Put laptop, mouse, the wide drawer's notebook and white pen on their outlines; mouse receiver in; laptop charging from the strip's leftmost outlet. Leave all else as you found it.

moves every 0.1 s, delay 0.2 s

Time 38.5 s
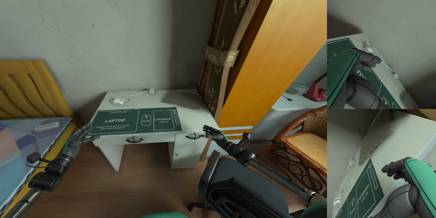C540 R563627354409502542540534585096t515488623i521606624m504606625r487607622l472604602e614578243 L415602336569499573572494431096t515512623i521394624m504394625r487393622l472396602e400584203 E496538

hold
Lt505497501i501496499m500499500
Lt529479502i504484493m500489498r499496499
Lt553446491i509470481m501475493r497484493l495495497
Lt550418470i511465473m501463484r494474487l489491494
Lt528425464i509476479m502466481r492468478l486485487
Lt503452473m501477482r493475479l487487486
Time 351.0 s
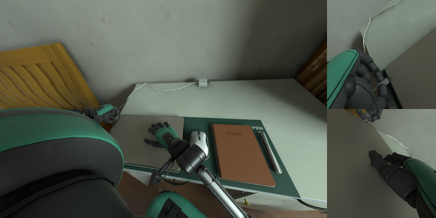C545 R482609310480593531446463576025t569587586i531622614m506632620r480623616l456604600e557597215 L419604348508598516472518406000t518464606i519445608m506455562r490457556l478458551e410583238 E539535

L498506501500500502500
L500508501
L500508501
Ri500496503 L500506501
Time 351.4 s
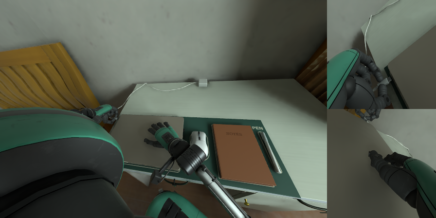C545 R482609310480593531446463576025t569587586i531622614m505632620r480623615l456604600e557597215 L417605348506599516472517406000t518464606i519445608m506455562r490457556l478458551e410583237 E539535

L501505501
hold
hold
hold
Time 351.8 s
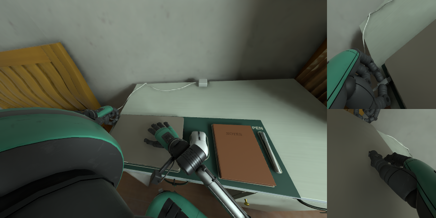C545 R482609310480593531446463576025t569587586i531622614m505632620r480623615l456604600e557597215 L418607348505599516472517406000t518464606i519445608m506455562r490457556l478458551e411583237 E539535

L500501501500499498500
Rr501495503 L501500501499498496500
Ri500496502
hold
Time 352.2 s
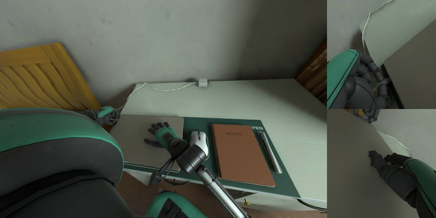C545 R482609310480593531446463576025t569587586i531622614m506632620r480623615l456604600e557597215 L418607348508598516473517405000t518464606i519445608m506455562r490457556l478458551e411584237 E539535

hold
L501502501
hold
hold
hold
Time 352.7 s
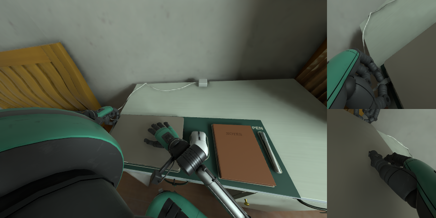C545 R482609310480593531446463576025t569587586i531622614m506633620r480623615l456604600e557597215 L418607348509598515474517405000t518464607i519445608m506455562r490457556l478458551e411584237 E539535

hold
Ri499496502 L501501501
L502501501
L503501501t502483489i500506501
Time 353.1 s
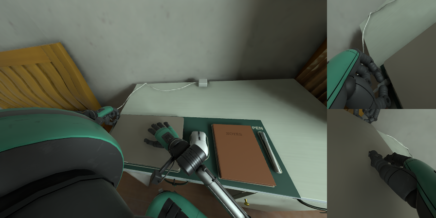C545 R482609310480593531446463576025t569587586i531622614m506633620r480623615l456604600e557597215 L418607348509598515474517405000t517464608i521453600m506455562r490457556l478458551e411584237 E539535

L502501501t502485491i499501508
Lt502489494i499497509m500500501r500500501l501500501
Lt501495498i498491511m500501504r500501503l501501503
Lt501496498i498490510m500502507r500502506l501502505
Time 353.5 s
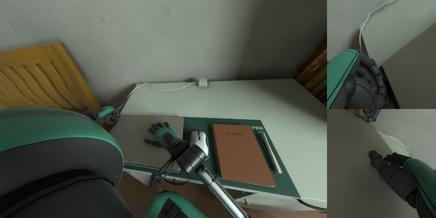C545 R482609310480593531446463576025t569587586i531622614m505633620r480623615l456604600e557597215 L419607348509598515474517405000t516461609i521459598m506455563r490457556l478458551e412584237 E539535

Lt501495497m500501508r500502506l501502506
Lm500500506r500501505
Ri500496501 Lm500500504r500500504l500501503
Lm500500503l500500502
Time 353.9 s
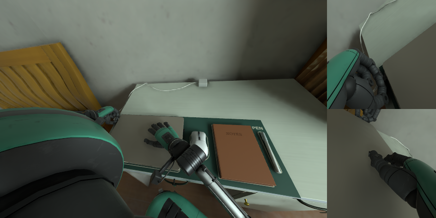C545 R482609310480593531446463576025t569587586i531622614m505633620r480623615l456604600e557597215 L419607348509598515474517405000t516461610i521456600m506456571r490460563l479461557e412584237 E539535

Lr500500502
Ri500497502 L500501501
Ll500500501
hold
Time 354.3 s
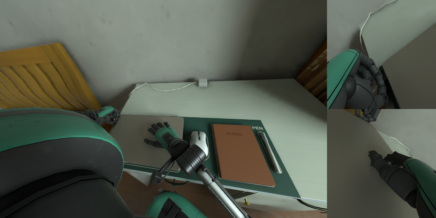C545 R482609310480593531446463576025t569587586i531622613m506633620r480623615l456604600e557597215 L419607348509598515474517405000t516461610i521456600m506457574r490459566l479461559e412584237 E539535

hold
Ri500497502
hold
hold
Ri500497502r501495502
hold
hold
hold
Ri500497502r501495503
hold
hold
hold
hold
hold
hold
Ri499497502
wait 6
Ri500496502r501496503
hold
hold
Rr501495503
hold
hold
hold
hold
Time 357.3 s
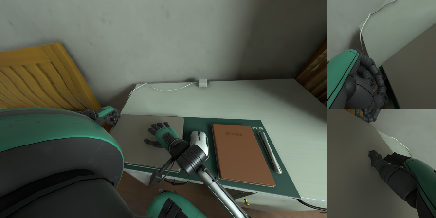C545 R482609310480593531446463576025t569587586i531622614m506633620r480623615l456604600e557597215 L419607348509598515474517405000t516461610i521456600m506457574r490459566l478461560e412584237 E539535

Rr501495502
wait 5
Ri500496501
hold
hold
Rm500464512
Ri499497502
Rr500496503
hold
Ri499497503
hold
hold
Ri500497502
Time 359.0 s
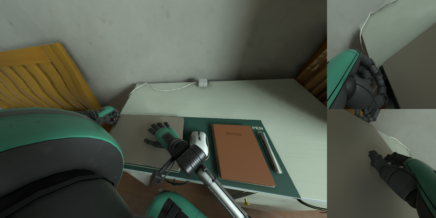C545 R482609310480593531446463576025t569587586i531623614m506633620r480623616l456604600e557597215 L419607348509598515474517405000t516461610i521456600m506457574r490459566l478461560e412584237 E539535

hold
Rr501495502
hold
Ri500496502
hold
Rr500495502
Ri499496501
Rm499464512
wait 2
Ri500497502
hold
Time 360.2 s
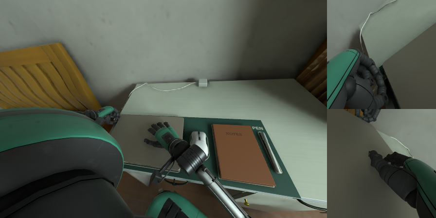C545 R482609310480593531446463576025t569587586i531622614m506633620r480623615l456604600e557597215 L419607348509598515474517405000t516461610i521456600m506457574r490459566l478461560e412584237 E539535

Rr501496503
hold
hold
Ri500497503
hold
hold
Ri500496502
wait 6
Ri500496501
hold
hold
hold
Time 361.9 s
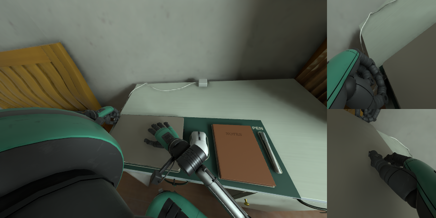C545 R482609310480593531446463576025t569587586i531622614m506632620r480623615l456604600e557597215 L419607348509598515474517405000t516461610i521456600m506457574r490459566l478461560e412584237 E539535

hold
hold
Ri499496502
hold
hold
Ri500497503r500496502
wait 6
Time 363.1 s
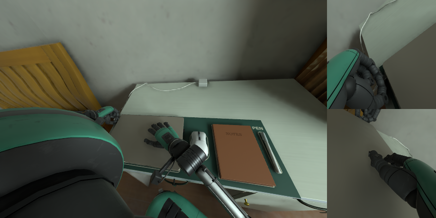C545 R482609310480593531446463576025t569587586i531622614m506632620r480623615l456604600e557597215 L419607348509598515474517405000t516461610i521456600m506457574r490459566l478461560e412584237 E539535

Ri500496502
hold
hold
Ri500496501
hold
hold
hold
hold
Ri500497502
hold
hold
Rr501496503
Ri500497503
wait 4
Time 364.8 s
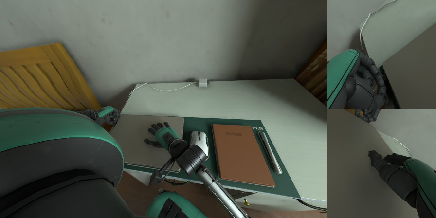C545 R482609310480593531446463576025t569587586i531623615m506632620r480623616l456604600e557597215 L419607348509598515474517405000t516461610i521456600m506457574r490459566l478461560e412584237 E539535

Ri499496501r501496502
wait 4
Rr500495502
hold
hold
hold
Rr501496502
hold
Ri500497502
hold
hold
Ri500496503
hold
hold
Ri500496502
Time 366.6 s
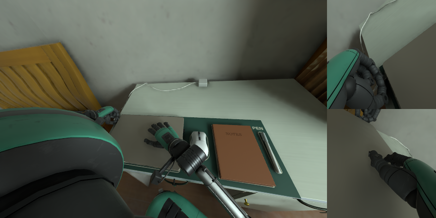C545 R482609310480593531446463576025t569587586i531623614m506632620r480623615l456604600e557597215 L419607348509598515474517405000t516461610i521456600m506457574r490459566l478461560e412584237 E539535

hold
hold
Rr500497502
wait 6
Rr501496503
Ri500496501
hold
hold
Rr500496502
hold
Ri499497502
hold
hold
Ri500497503
hold
hold
Rr501496501
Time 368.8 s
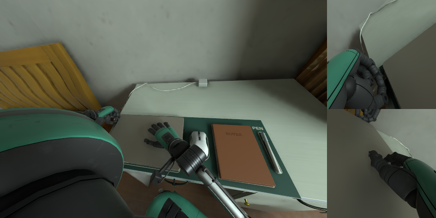C545 R482609310480593531446463576025t569587586i531622614m506632620r480623616l456604600e557597215 L419607348509598515474517405000t516461610i521456600m506457574r490459566l478461560e412584237 E539535

hold
hold
Ri500496501
hold
hold
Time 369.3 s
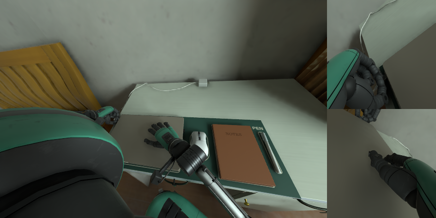C545 R482609310480593531446463576025t569587586i531623614m506632620r480623615l456604600e557597215 L419607348509598515474517405000t516461610i521456600m506457574r490459566l478461560e412584237 E539535

Rr500497503
hold
Ri499497502
hold
hold
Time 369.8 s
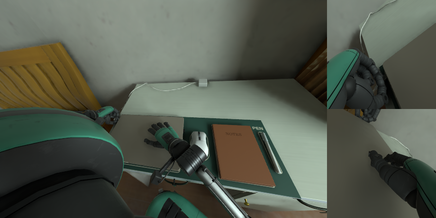C545 R482609310480593531446463576025t569587586i531622614m506632620r480623616l456604600e557597215 L419607348509598515474517405000t516461610i521456600m506457574r490459566l478461560e412584237 E539535

L499502499t502497496i498491508
Rr500496502 L497502497t502502496i497487508
L497502497t502505497i497484508
Lt502505497i497484507
L500501501
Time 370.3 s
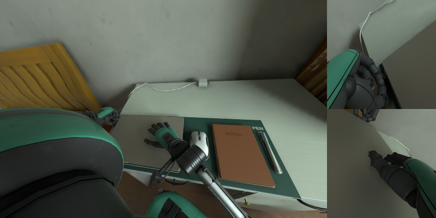C545 R482609310480593531446463576025t569587586i531622614m505632620r480623615l456604600e557597215 L418607346509598515474517405000t517464608i519447606m506456574r490459566l478461560e412584236 E539535

Lt500502499
Ri500496503r501496501
hold
hold
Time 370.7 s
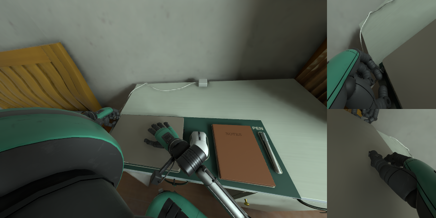C545 R482609310480593531446463576025t569587586i531623614m505632620r480623615l456604600e557597215 L418607346509598515474517405004t518467606i518439608m506456574r490459566l478461560e412584235 E539535

Ri500496502 L500498501t500504500i500496500
Rr500496502 L500496501
L500496503499498499500
L500497506497495498500
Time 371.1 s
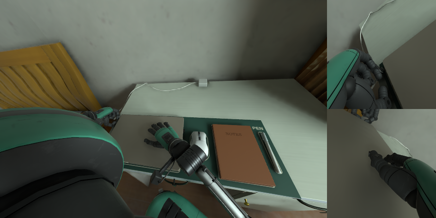C545 R482609310480593531446463576025t569587586i531622614m505632620r480623615l456604600e557597215 L418606346509598515474517405009t518470606i518436608m506456574r490459566l478461560e412583235 E539535

Rr500497503 L500498509496490498500
L500499511495487497500
L501500512494486496500
L500502512494487496500
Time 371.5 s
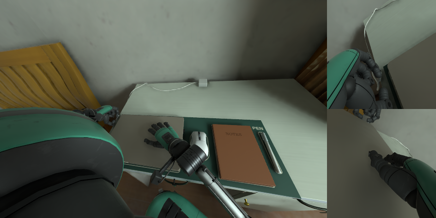C545 R482609310480593531446463576025t569587586i531622614m505632620r480623615l456604600e557597215 L418605349510599512486513402010t518471606i518435608m506456574r490459566l478461560e411585239 E539535

L500504510495489497500
Rm500465512 L500504507496492498500
hold
hold
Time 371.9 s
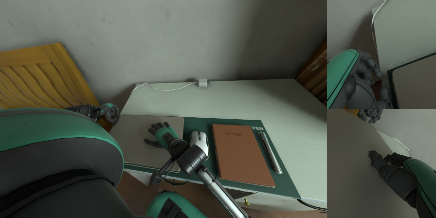C545 R482609310480593531446463576025t569587586i531622614m506632620r480623616l456604600e557597215 L419606352514599507503506400010t518471606i518435608m506456574r490459566l478461560e411586245 E539535

L500501502
Ri500496501
Rr501496501
hold
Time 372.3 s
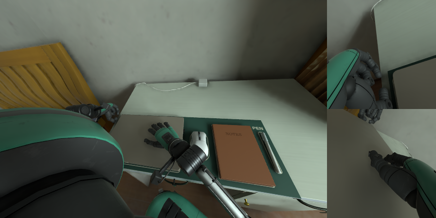C545 R482609310480593531446463576025t569587586i531622614m506632620r480623616l456604600e557597215 L419606352514599506503506400010t518471606i518435608m506456574r490459566l478461560e411586245 E539535

hold
Rr500496502
Ri499497502
hold
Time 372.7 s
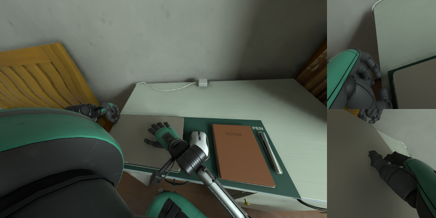C545 R482609310480593531446463576025t569587586i531622613m506632620r480623615l456604600e557597215 L419606352514599506503506400010t518471606i518435608m506456574r490459566l478461560e411586245 E539535

Ri499497503
hold
hold
Rr500497503
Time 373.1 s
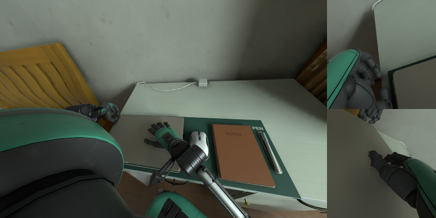C545 R482609310480593531446463576025t569587586i531622614m506632620r480623615l456604600e557597215 L419606352514599506503506400010t518471606i518435608m506456574r490459566l478461560e411586245 E539535

hold
hold
Rr500496502
hold
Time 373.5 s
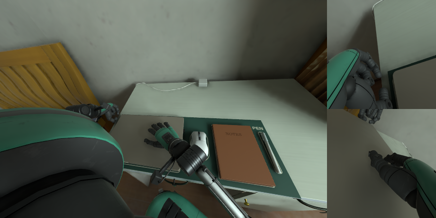C545 R482609310480593531446463576025t569587586i531623614m506632620r480624616l456604600e557597215 L419606352514599506503506400010t518471606i518435608m506456574r490459566l478461560e411586245 E539535

hold
hold
Ri500497501m499465512
hold
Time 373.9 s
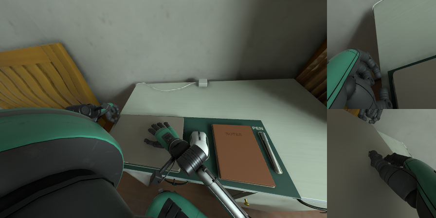C545 R482609310480593531446463576025t569587586i531623614m506632620r480623615l456604600e557597215 L419606352514599506503506400010t518471606i518435608m506456574r490459566l478461560e411586245 E539535

hold
hold
Ri500497502
hold
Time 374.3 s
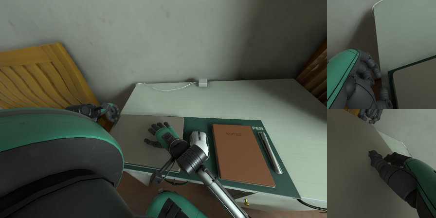C545 R482609310480593531446463576025t569587586i531622614m505632620r480623615l456604600e557597215 L419606352514599506503506400010t518471606i518435608m506456574r490459566l478461560e411586245 E539535

hold
hold
hold
hold
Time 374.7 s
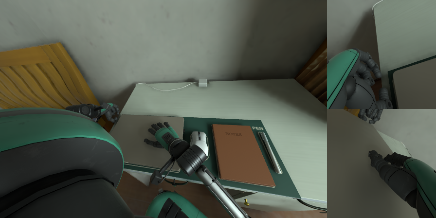C545 R482609310480593531446463576025t569587586i531623614m505632620r480623615l456604600e557597215 L419606352514599506503506400010t518471606i518435608m506456574r490459566l478461560e411586245 E539535

hold
hold
Rr500496501
hold
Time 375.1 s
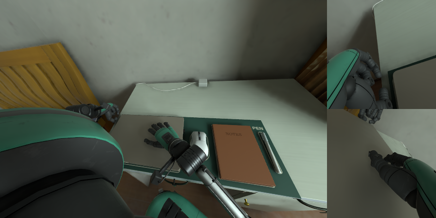C545 R482609310480593531446463576025t569587586i531623614m505632620r480623615l456604600e557597215 L419606352514599506503506400010t518471606i518435608m506456574r490459566l478461560e411586245 E539535

hold
hold
hold
Rr501496502
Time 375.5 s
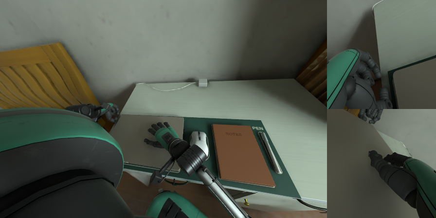C545 R482609310480593531446463576025t569587586i531623614m505632620r480623615l456604600e557597215 L419606352514599506503506400010t518471606i518435608m506456574r490459566l478461560e411586245 E539535

Rr501496503
Rm500465512
Rr500497503
hold
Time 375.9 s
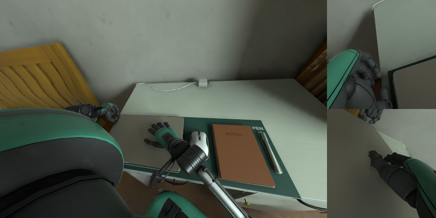C545 R482609310480593531446463576025t569587586i531622614m505632620r480623615l456604600e557597215 L419606352514599506503506400010t518471606i518435608m506456574r490459566l478461560e411586245 E539535

hold
hold
hold
Rr500496502
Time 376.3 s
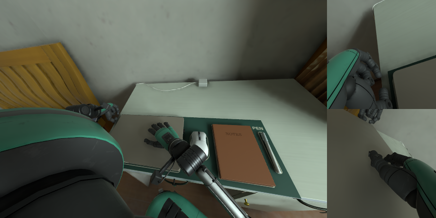C545 R482609310480593531446463576025t569587586i531623614m506632620r480623616l456604600e557597215 L419606352514599506503506400010t518471606i518435608m506456574r490459566l478461560e411586245 E539535

hold
Ri500496502
hold
hold
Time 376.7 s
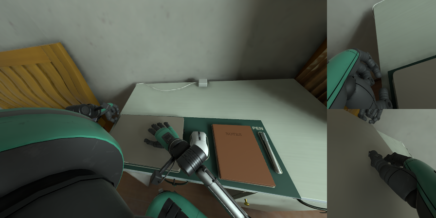C545 R482609310480593531446463576025t569587586i531622614m506632620r480623616l456604600e557597215 L419606352514599506503506400010t518471606i518435608m506456574r490459566l478461560e411586245 E539535

Rr500496501 Le493493497
Le483485495
Le478478494
Ri499497502 L500502501e479478495
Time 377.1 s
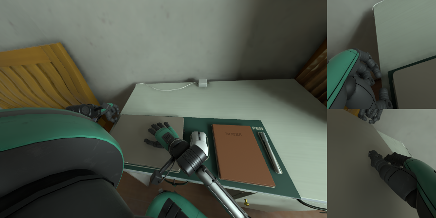C545 R482609310480593531446463576025t569587586i531622614m506632620r480623615l456604600e557597215 L418606352514599507503506400010t518471606i518435608m506456574r490459566l478461560e408584244 E539535

L500501501e487485497
hold
Rr500496502
hold
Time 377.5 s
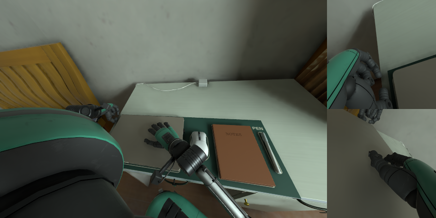C545 R482609310480593531446463576025t569587586i531623614m506632620r480623615l456604600e557597215 L419606352514599506503506400010t518471606i518435608m506456574r490459566l478461560e402577243 E539535

Rr501496503
Rr501497503 Lt500502500i500499500
R504506498 L497489505t499507500i499494500
R505484498 L494472510500499498500t498512501i498488500
R513469495490501495500i500497501 L498469523500499493500t498513502i498488501
R525463490492502496500i500502499m499477506r500501499 L505478536500499487500
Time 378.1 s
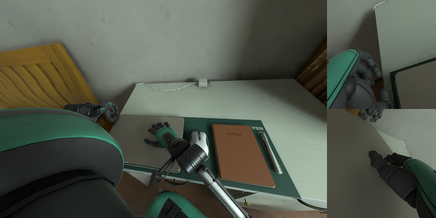C545 R483606309481594528446467577018t569587586i530620616m506621625r481621617l456604600e557597217 L417601353515599507504506400020t517477606i517429608m506456574r490459566l478461560e401576245 E539535

R536465486493503497500m499499500r499503498 L511487544500499484500
R543469483494504497500m500522494 L513490546500498483500t500501500
R546473482494504497500i500501499m501530490 L513490547500498483500
R546474481494504497500e534486500 L512491547500498483500
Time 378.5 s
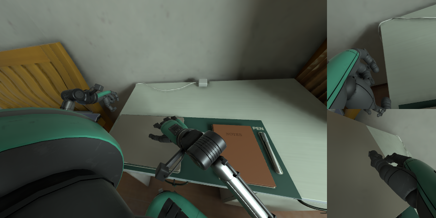C545 R496592303486597520448476582012t569587586i530622615m505606630r480622616l456604600e563594219 L422593370535593507507505400032t516486608i516421609m506456574r490459566l478461560e400577262 E539535

R546473481495504497500m500512494e548476502 L512491547501498483500
R546473481495504497500e547474499 L513492547501497483500
R546473481495504498500m500502499e535479495 L514492547501497483500
R546473481495504498500 L513492547501498483500
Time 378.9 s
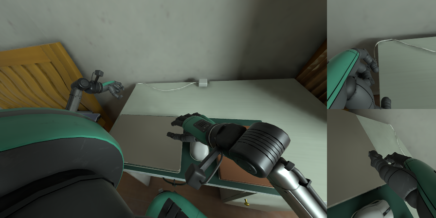C545 R515582295491599514452483586024t569587586i531622614m505630621r480623616l456604600e580586218 L427589389557582508510503401032t516486608i516421609m506456574r490459566l478461560e402575280 E539535

R546474481495504498500 L513492547501498483500
R545474481495504497500 L514492546500498484500
R533481486496503498500 L510494533500498488500
R516491494 L504498516
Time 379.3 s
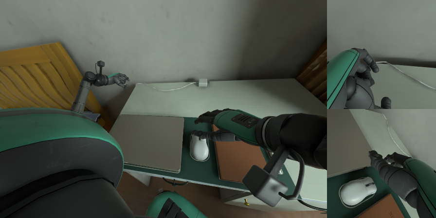C545 R534571287495599509456490589024t569587586i531622614m506631620r480623616l456604600e590581214 L434584409575566509512500401032t516486608i516421609m506456574r490459566l478461560e408570298 E539535

hold
hold
L501501499
hold
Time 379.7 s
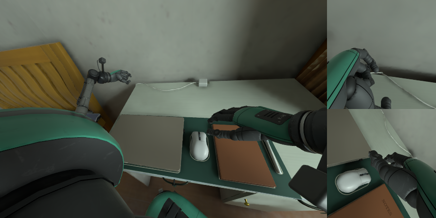C545 R538569286495600507457492590024t569587586i531622614m506631620r480623616l456604600e592579213 L435583413578562510513500401032t516486608i516421609m506456574r490459566l478461560e410569301 E539535

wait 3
Li500499501
R501500500 Lt501502505i500495507m499500507
Lt503510513i502486514m498492528
Lt501519515i505479514m499465546
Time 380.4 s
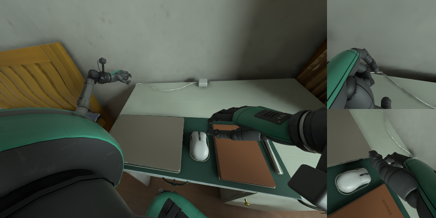C545 R538569286495600507457492590024t569587586i531622614m506631620r480623616l456604600e591579213 L435583413578562510513500401033t516486609i516419611m506457575r490459566l478461560e410569301 E539535

Lt499522509i505482508m500450542
Lt498516503i506489502m500450522
Lt498508500m502469505
Lt499503500m501483500
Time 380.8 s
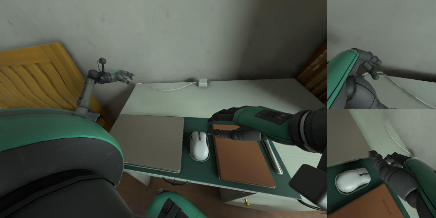C545 R538569286495600507457492590024t569587586i531622614m506631620r480623616l456604600e592579213 L435583413578562510513500401091t516509623i521396625m505410626r490459566l478461560e410569301 E539535

hold
Li501498499 B499501501
B497508504
B493519508
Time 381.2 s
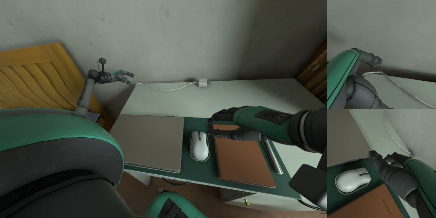C545 R538569286495600507457492590024t569587586i531622614m506631620r480623616l456604600e591579213 L435583413578562510513500401096t515512623i523397625m506394626r490459566l478461560e410569301 E539535

B489530513
B486537517
B485539518
B487536516
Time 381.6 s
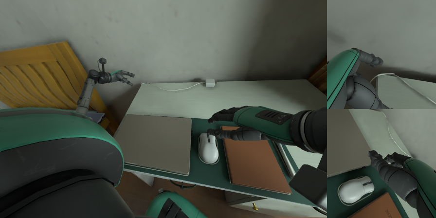C545 R538569286495600507457492590024t569587586i531622614m506631620r480623616l456604600e591579213 L435584413578562510513500401096t515512623i524399626m506394626r490459566l478461560e410569301 E539535

B490528513
B494517508
hold
hold
